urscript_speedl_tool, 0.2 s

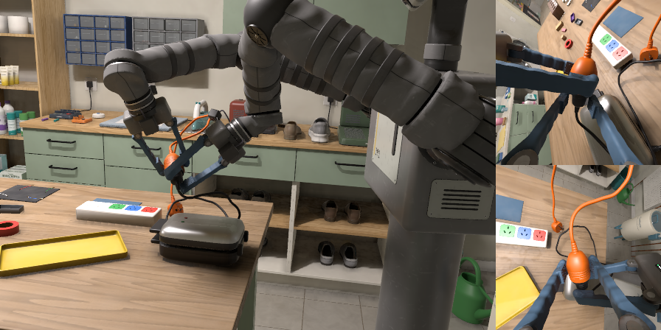R -167 288 1058, 35 87 35, 92 -40 8, 44. L -148 313 1014, -76 63 -11, 51 70 50, 40. Camera 1341, 1 26 97, 100 -4 0

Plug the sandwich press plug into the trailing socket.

speedl(in_tool([0.000, 0.000, 0.000, 0.00, 0.00, 0.00]), a=5) # right
rq_move(186) # right
speedl(in_tool([0.001, -0.001, 0.001, 0.00, 0.00, 0.00]), a=5) # left
rq_move(131) # left
